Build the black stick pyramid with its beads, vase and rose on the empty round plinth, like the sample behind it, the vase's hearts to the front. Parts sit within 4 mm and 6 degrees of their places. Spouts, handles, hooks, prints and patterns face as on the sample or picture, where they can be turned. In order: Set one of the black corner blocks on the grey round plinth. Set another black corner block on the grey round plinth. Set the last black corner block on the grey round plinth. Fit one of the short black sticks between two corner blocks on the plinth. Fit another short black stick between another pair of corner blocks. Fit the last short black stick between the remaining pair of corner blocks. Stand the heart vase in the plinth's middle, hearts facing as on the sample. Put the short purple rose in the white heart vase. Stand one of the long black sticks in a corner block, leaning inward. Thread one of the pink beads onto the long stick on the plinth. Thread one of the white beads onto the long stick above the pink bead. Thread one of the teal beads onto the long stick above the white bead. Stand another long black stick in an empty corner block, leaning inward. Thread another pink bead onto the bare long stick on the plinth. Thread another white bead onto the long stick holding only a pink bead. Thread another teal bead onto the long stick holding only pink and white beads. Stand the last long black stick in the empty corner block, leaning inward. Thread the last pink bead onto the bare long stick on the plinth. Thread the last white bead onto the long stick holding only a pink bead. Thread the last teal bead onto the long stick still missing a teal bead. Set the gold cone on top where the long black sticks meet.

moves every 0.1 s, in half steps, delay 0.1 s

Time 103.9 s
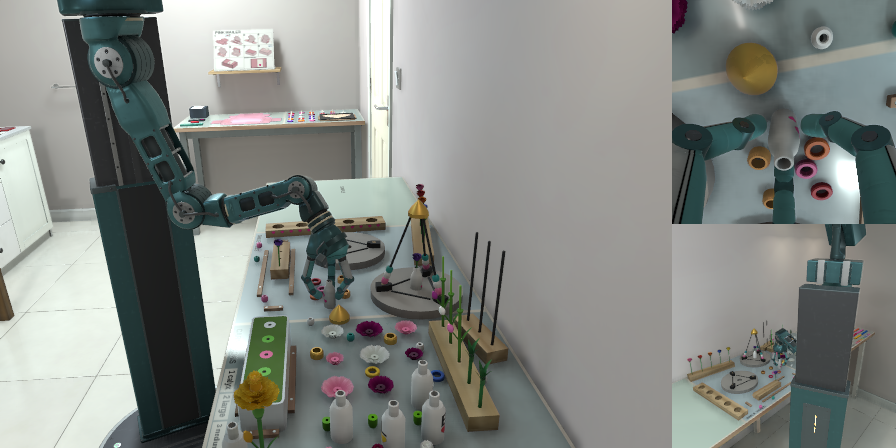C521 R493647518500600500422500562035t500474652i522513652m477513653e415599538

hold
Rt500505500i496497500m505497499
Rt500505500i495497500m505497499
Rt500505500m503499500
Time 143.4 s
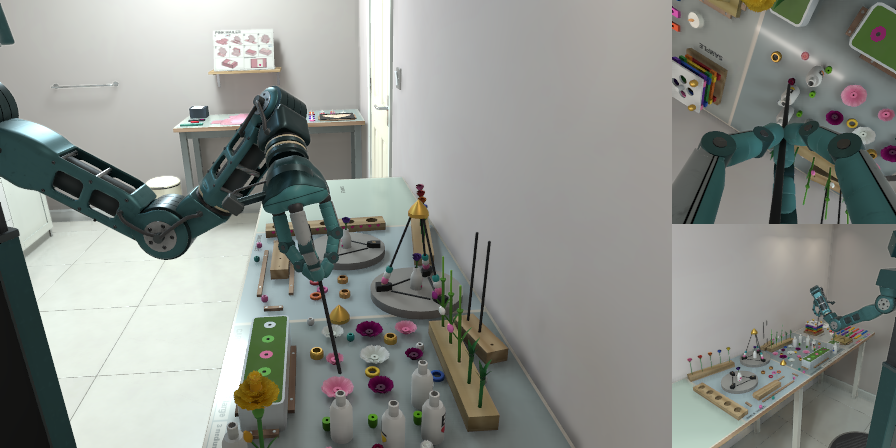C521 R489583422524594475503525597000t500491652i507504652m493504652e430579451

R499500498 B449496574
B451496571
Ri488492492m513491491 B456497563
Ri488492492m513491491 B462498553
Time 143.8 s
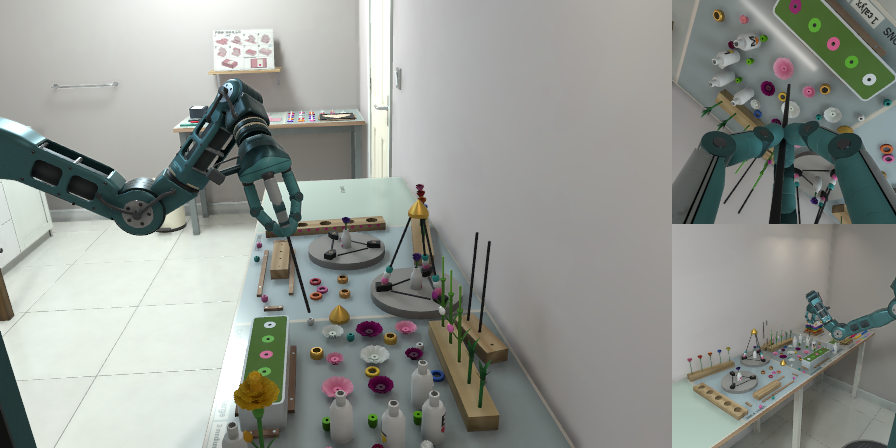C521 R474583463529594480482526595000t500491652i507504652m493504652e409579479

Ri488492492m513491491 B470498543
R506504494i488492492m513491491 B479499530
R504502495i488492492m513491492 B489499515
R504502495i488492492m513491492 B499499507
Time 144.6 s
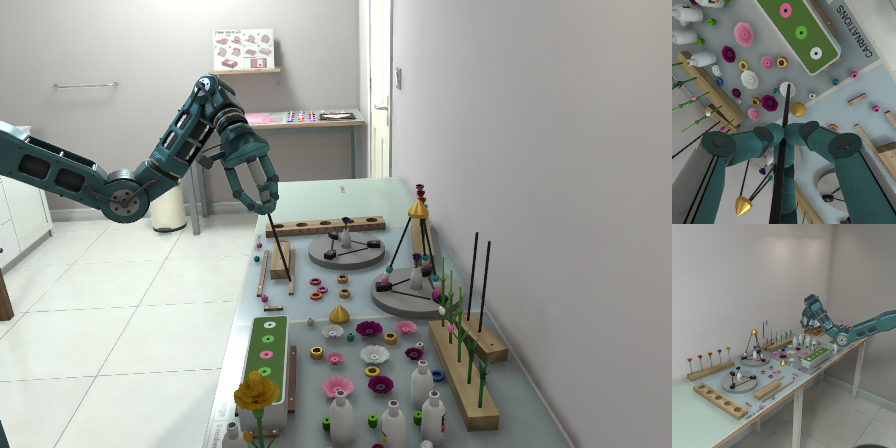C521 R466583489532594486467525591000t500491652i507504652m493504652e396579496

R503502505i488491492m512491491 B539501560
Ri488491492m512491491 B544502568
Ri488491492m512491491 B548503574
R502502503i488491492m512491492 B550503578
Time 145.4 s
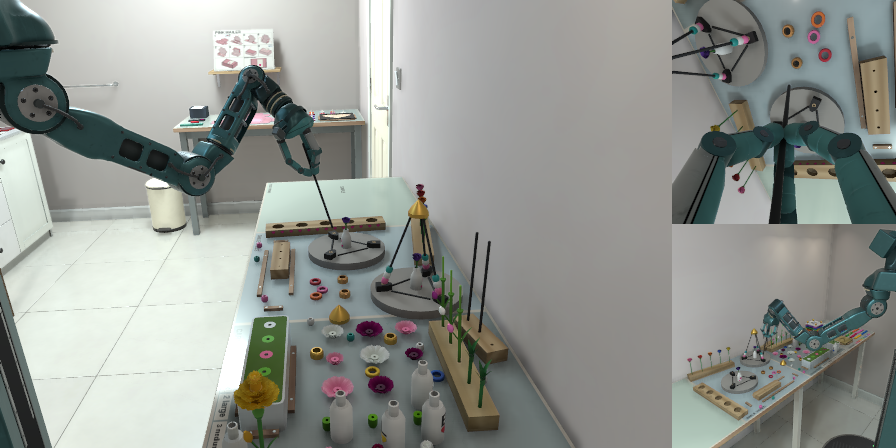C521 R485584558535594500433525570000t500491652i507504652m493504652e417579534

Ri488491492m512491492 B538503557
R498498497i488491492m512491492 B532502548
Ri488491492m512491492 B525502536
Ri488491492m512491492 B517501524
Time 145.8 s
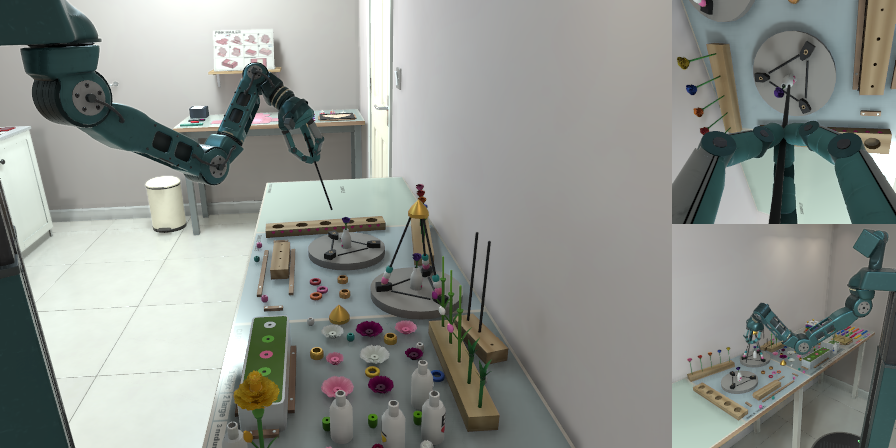C521 R485584587534594505422525558000t500491652i507504652m493504652e422579553

R500498496i488491492m512491492 B508501511
R501496493i488491492m512491492
Ri488491492m512491492
Ri488491492m512491492
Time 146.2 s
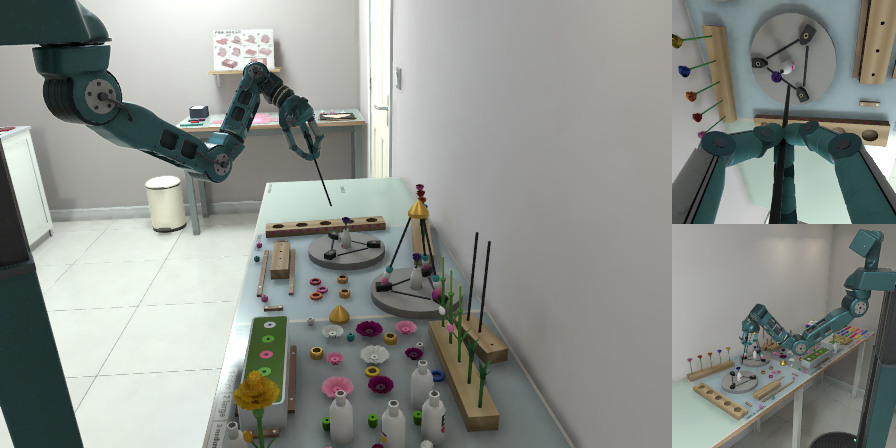C521 R484584592534594506420525555000t500491652i507504652m493504652e423579558

Ri488491492m512491492
Ri488491492m512491492
R501502502i488491492m512491492
Ri488491492m512491492
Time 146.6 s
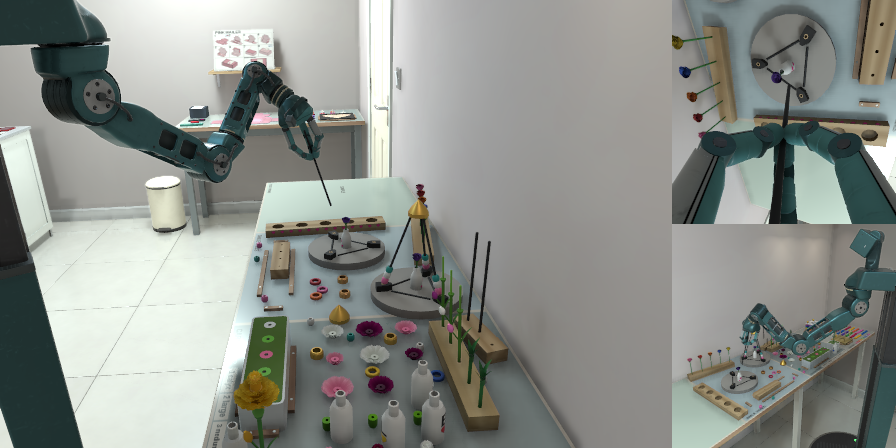C521 R484584592534594507420525555000t500491652i507504652m493504652e423579557

Ri488491492m512490492
Ri488491492m512490492
Ri488491492m512490492 B500500500
R510500501499500498500i488491492m512490492
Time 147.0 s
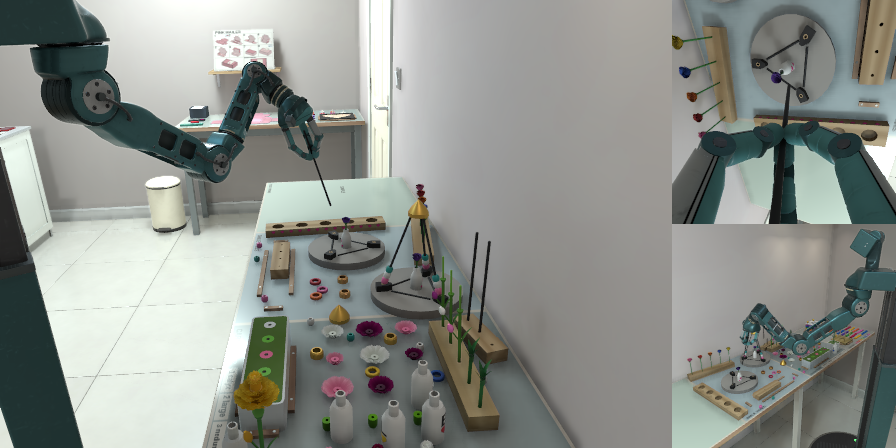C521 R484584591534594507420525555000t500491652i507504652m493504652e423579557

R522498499500502496500i488491492m512490492
R545500498501506490500i488491492m512490492
R568504499501508486500i488491492m512490491
R578522500501510486500i488491492m512490491
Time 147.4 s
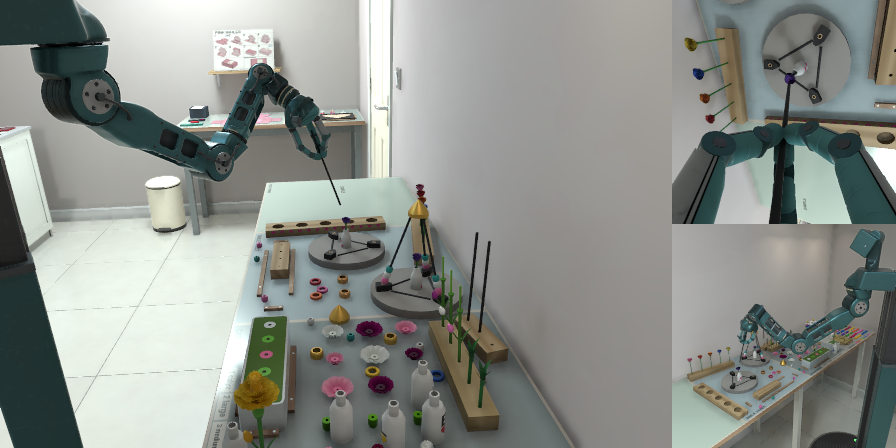C521 R491584591539592506424529557000t500491652i507504652m493504652e424578557

R578544500500510488500i488491492m512490491
R571562499501512493500i488491492m512490492
R565572498501512497500i488491492m512490492
R561572498502512499500i488491492m512490492
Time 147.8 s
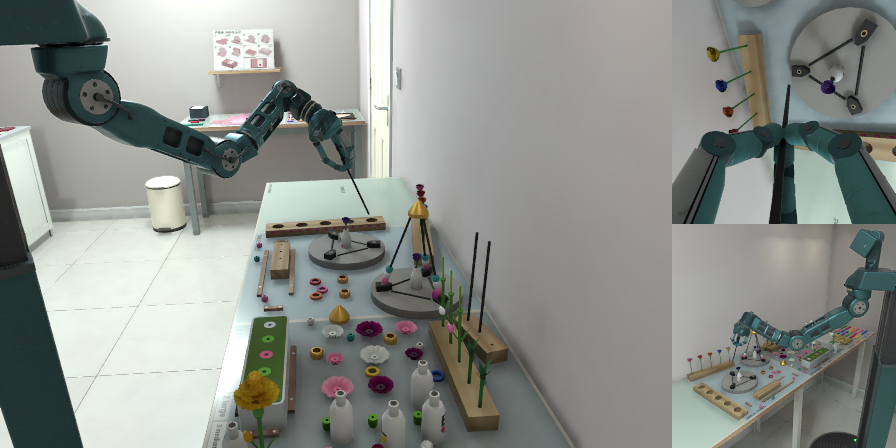C521 R508594591546589502431534564000t500491652i507504652m493504652e429575555

R558566497503510498500i488491492m512490492
R542554497504508500500i488491492m512490491
R520540498503506501500i488491492m512490491
R506522499i488491492m512490491
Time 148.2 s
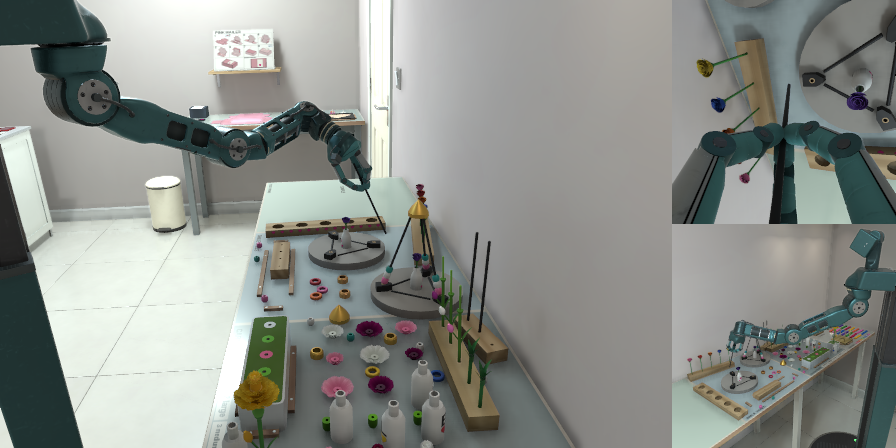C521 R519607590546589500436533569000t500491652i507504652m493504652e435569555

Ri488490492m512490492
Ri488490492m512490492
Ri488490492m512490492
Ri488490491m512490491
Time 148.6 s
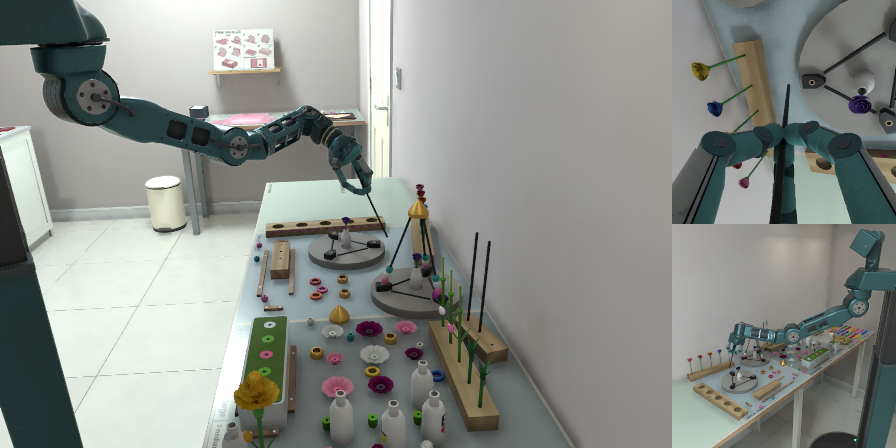C521 R519609590546589500436533569000t500491652i507504652m493504652e436568555

R489500501501500502500i488490491m512490491
R477500504500502504500i488490491m512490491
R465502503499500507500i488490492m512490492
R461502504499500507500i489490492m512490492
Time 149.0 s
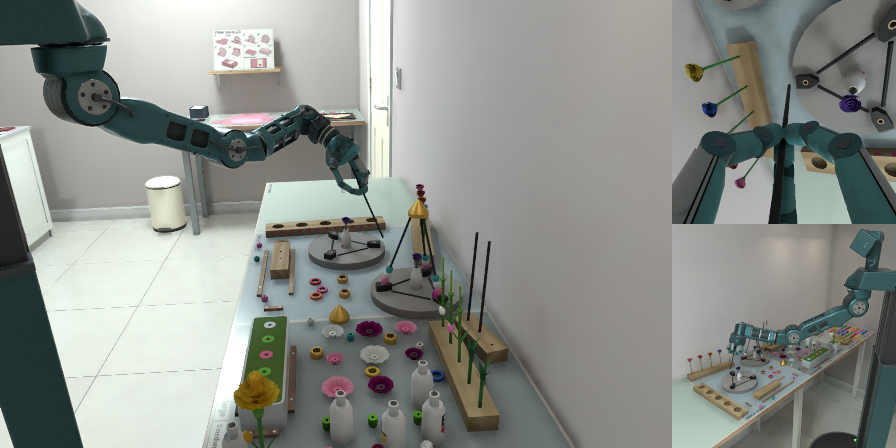C521 R516609591544590500436532570000t500491652i507504652m493504652e435569555

R471504502500500504500i489490492m512490492
R489506501i489490492m512490491
R500506500i489490492m512490491
Ri489490492m512490491
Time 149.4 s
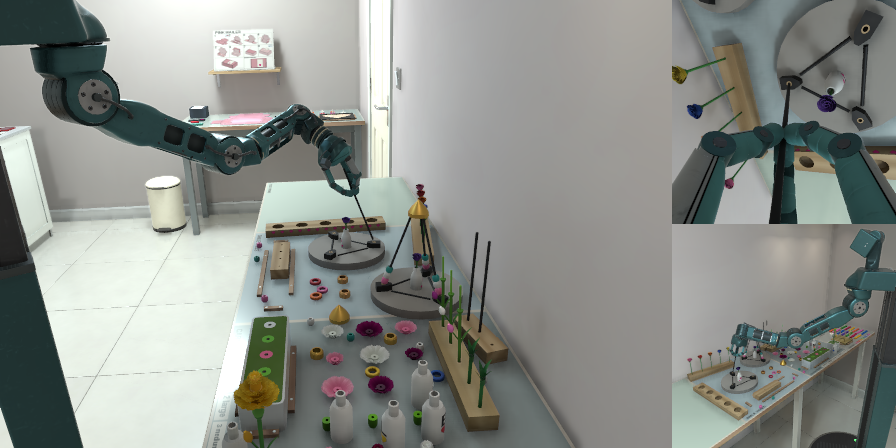C521 R511610591541591500435530570000t500491652i507504652m493504652e432573555

R502500499i489490492m512490492
Ri489490492m511490492
Ri489490492m511490492
R502502499i489490492m512490492
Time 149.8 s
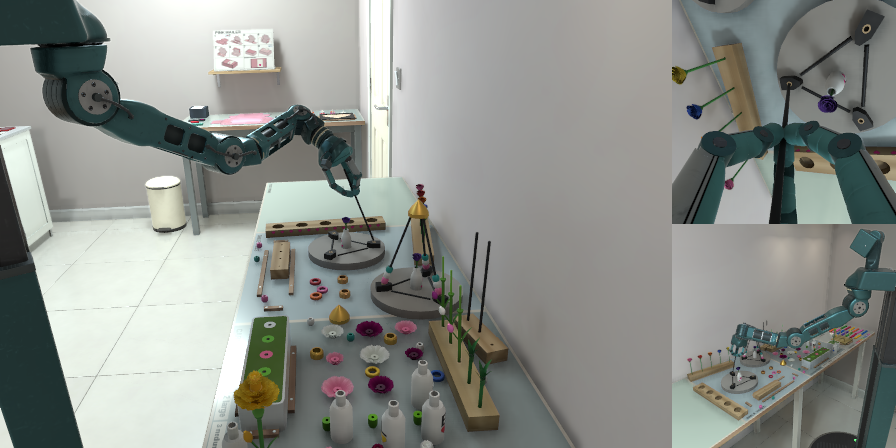C521 R511610591541591500435530570000t500491652i507504652m493504652e432573555

R503504501i489490492m512490492
R503506501i489490492m512490492
R502506499i489490492m512490491
R502506499i489490492m512490491
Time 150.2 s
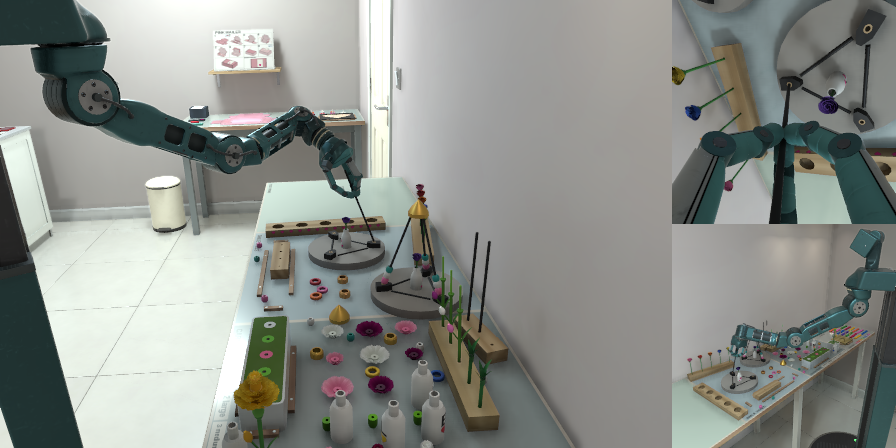C521 R511611591541591500435530570000t500491652i507504652m493504652e432573555

R502506499i489490492m512490491
R504506500i489490492m511490492
R504508500i489490492m511490492
R503508501i489490492m511490492
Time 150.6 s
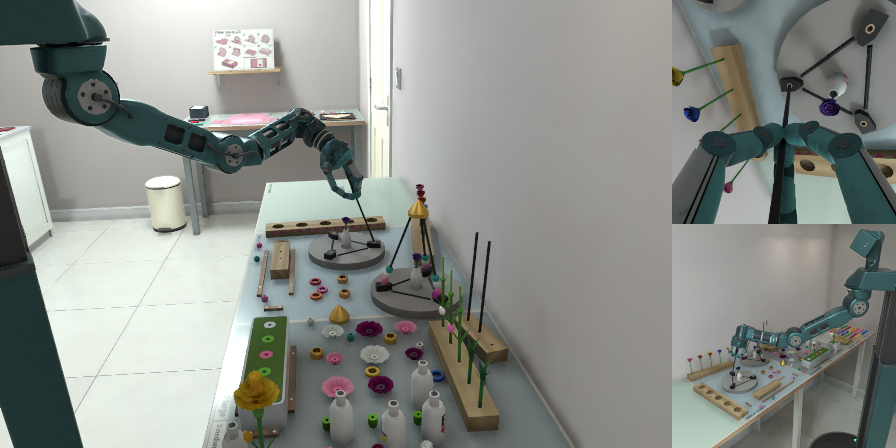C521 R512612591541591500435530570000t500491652i507504652m493504652e433572555

Ri489490492m511490492
Ri489490492m511490492
Ri489490492m511490492
Ri489490492m511490492
R502504499i489490492m511490492
R503506498i489490492m511490492
R503510498i489490492m511490492
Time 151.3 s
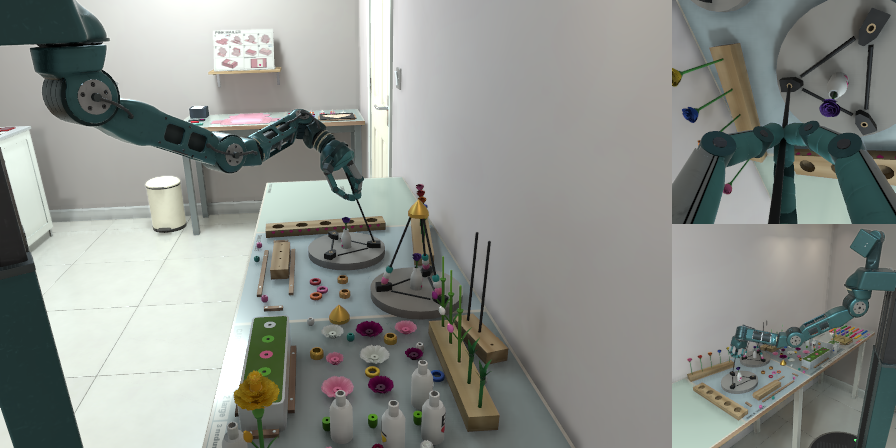C521 R512613591541591500435530570000t500491652i507504652m493504652e433572555

R504510500i489490492m511490492
R504510500i489490492m511490492
R504510500i489490492m511490492
Ri489490492m511490492
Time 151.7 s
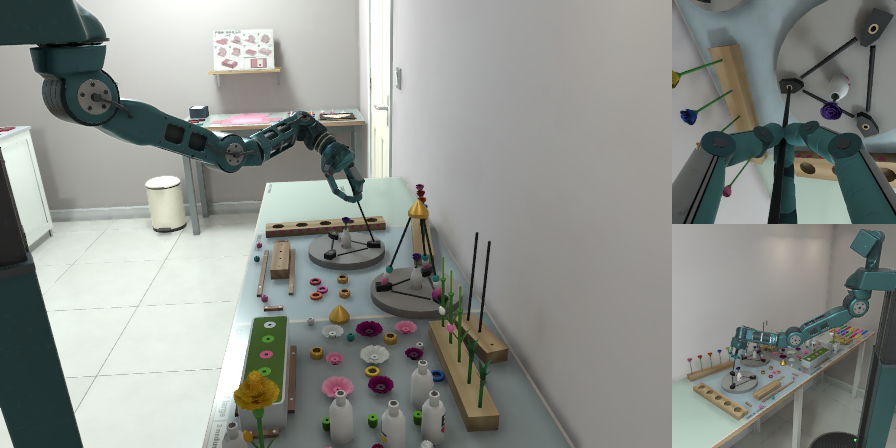C521 R513614591541591500435530570000t500491652i507504652m493504652e433572555

Ri489490492m511490492
Rt500511494i489490492m511490492
Ri489490492m511490492
Ri489490492m511490492
R502506499i489490492m511490492
R504508500t500510495i489490492m511490492
R504510500i489490492m511490492
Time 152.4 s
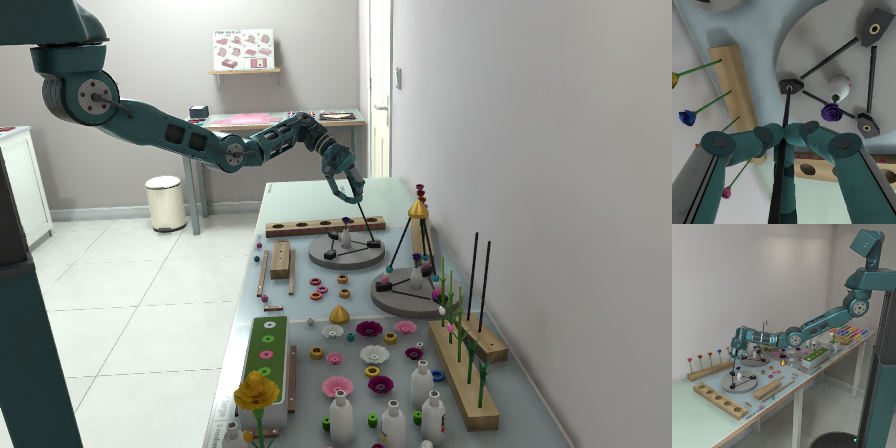C521 R513615591541591500435530570000t500491652i507504652m493504652e433572554

R504510500i489490492m511490492
R504510500i489490492m511490492
Rt500511494i489490492m511490492
Ri489490492m511490492
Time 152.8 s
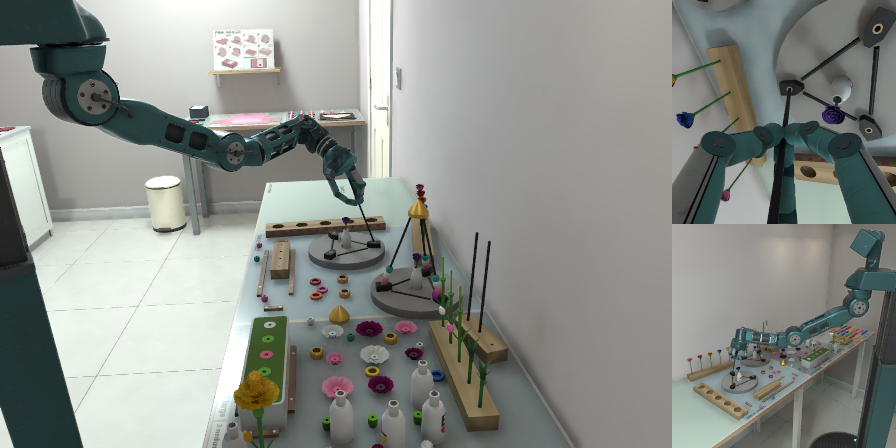C521 R514616591541591500435530570000t500491652i507504652m493504652e434571554

Ri489490492m511490492
Rt500509495i490491493m510491493
Rt500504498i496496497m505496497
Rt500499500i501500500m499500500
Rt500499500
Rt500498500i501501500m499501500
Rt500498500i502501500m498501500
Rt500496500i503502500m497502500
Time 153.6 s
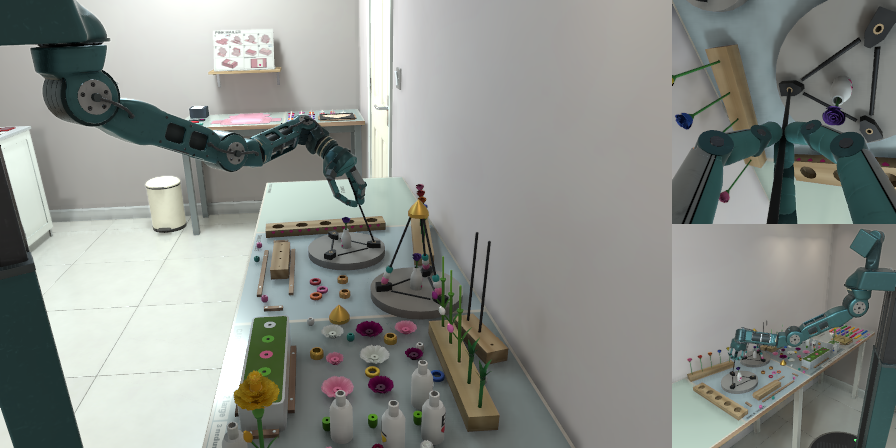C521 R514617591541591500435530570004t500489652i509505652m491505653e434571554

Rt500494500i506504500m493504500
hold
hold
Rm498501500
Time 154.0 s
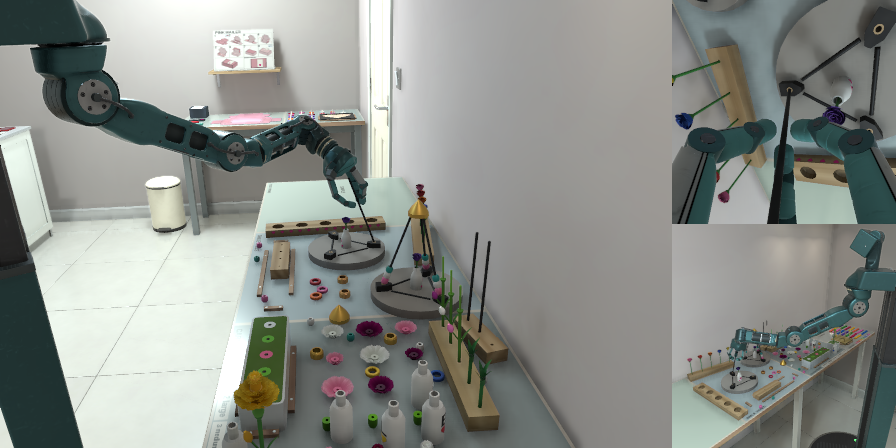C521 R514617591541591500435530570017t500483652i514508652m486508653e434571554

hold
hold
R493482499t500496500i504502500m497502500
R487464501t500495500m496502500
R479442503i504502500m496502500
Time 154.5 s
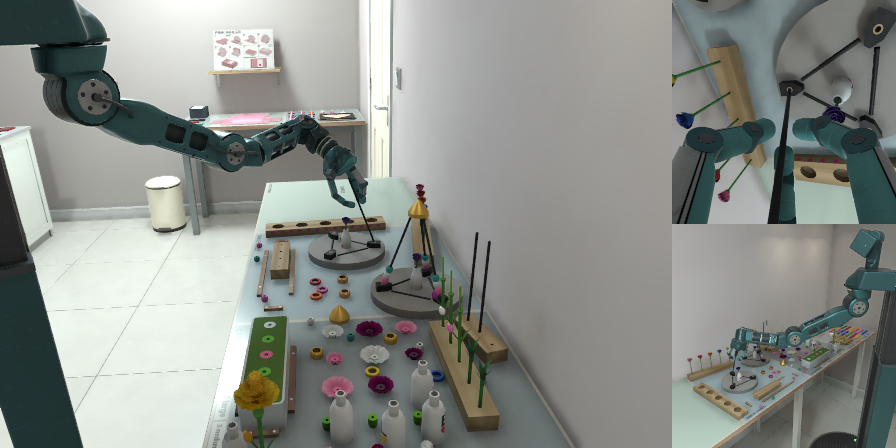C521 R513616591541591500435530570020t500482652i516509652m484509653e433572554

R471424502
R469416502
R470420503501504502500
R475440516514522501500
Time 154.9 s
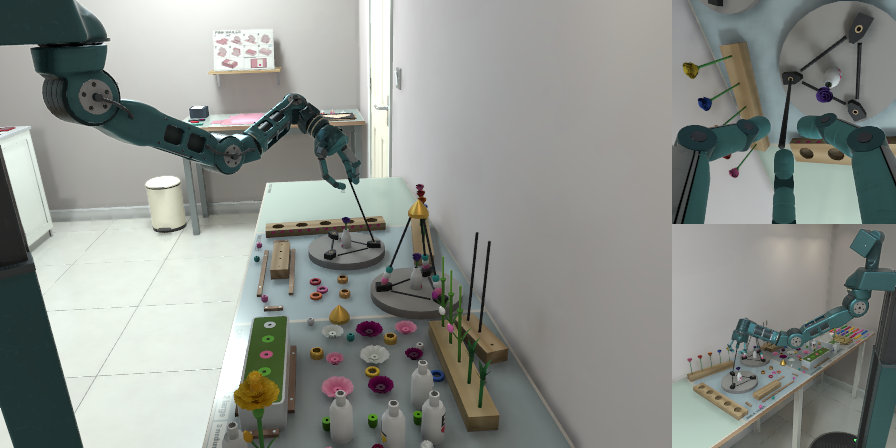C521 R508600591541591500435530570028t500477652i519511652m481511653e431573556

R481468531529540502500
R484496546535548501500
R484516553537550500500
R480534550535550501500
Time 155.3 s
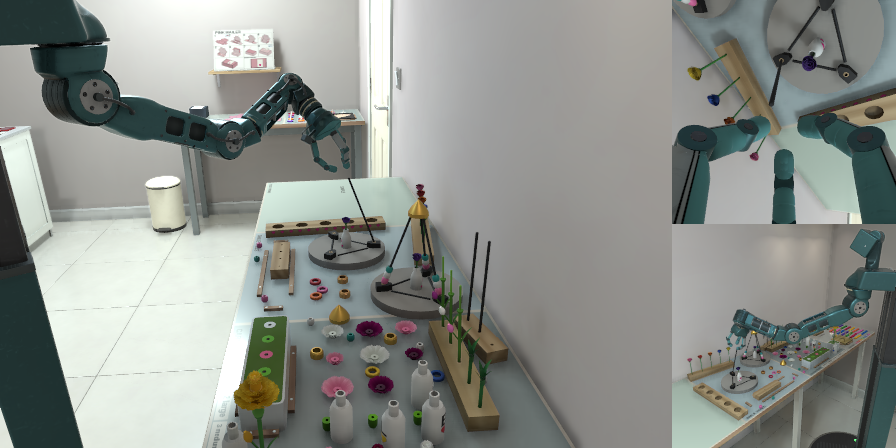C521 R503592598542591506454515588028t500477652i520511652m481511653e432564561

R476546543535552501500
R475554533535552501500
R473560525533554502500
R472564516532554505500
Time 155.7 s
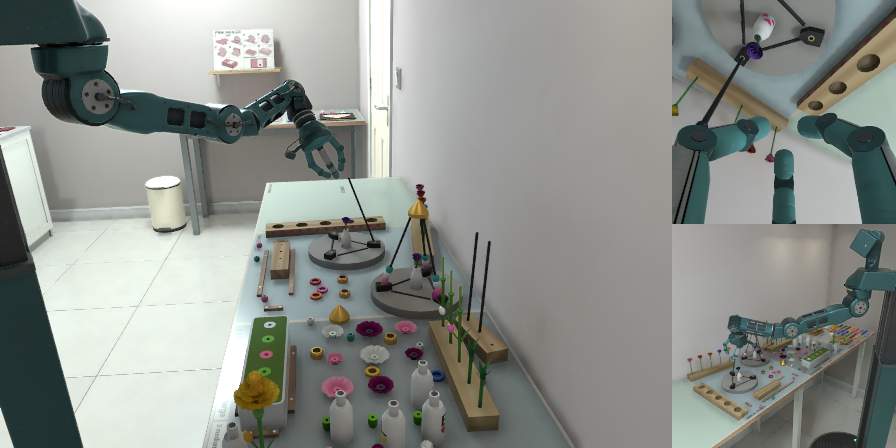C521 R498602607545588513491490599028t500477652i520511652m481511653e431557565

R469562510531554506500
R465560508528556505500
R461554508526556506500
R458548507525558507500
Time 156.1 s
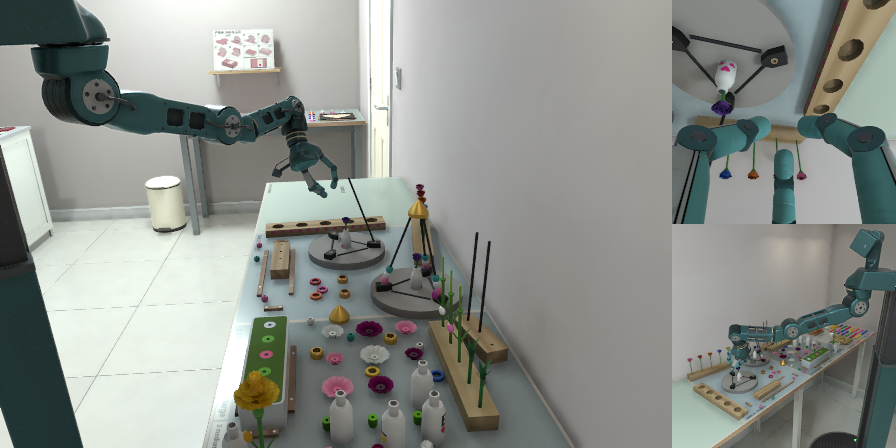C521 R491616610548587513532469589028t500477652i520511652m481511653e430558565

R454542508524558510500
R452534509522558511500
R450530510520558512500
R450524510519558513500
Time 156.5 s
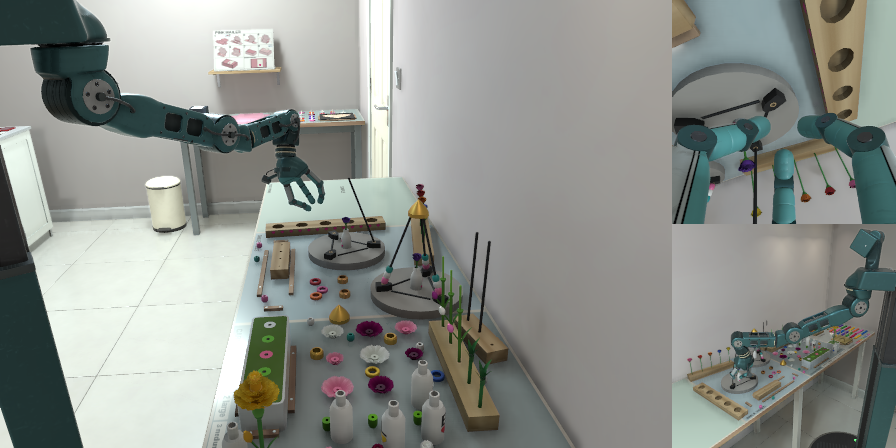C521 R481625612547588508568458560028t500477652i520511652m481511653e428563564

R449520508517558514500
R448512506517558514500
R447508504515558514500
R447500500514558517500
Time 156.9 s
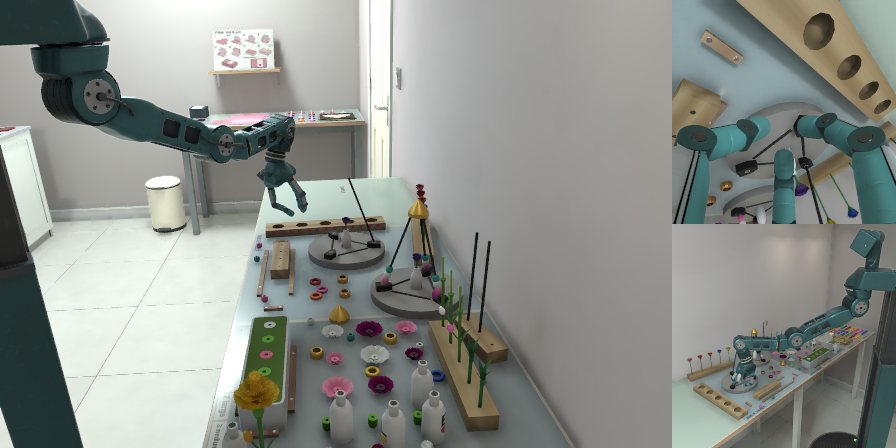C521 R469630614540592500590460520028t500477652i520511652m481511653e425570562

R448494497514558517500
R449488492513560518500
R449484487513560520500
R449480483513558520500
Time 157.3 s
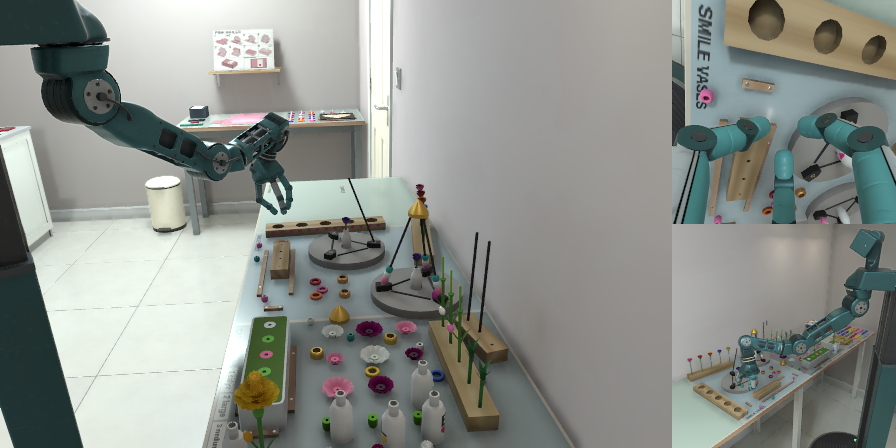C521 R457629613527596495593473475028t500477652i520511652m481511653e422579558

R451482477512556521500
R459490477512556521500
R469502478512554521500
R480508484509540516500
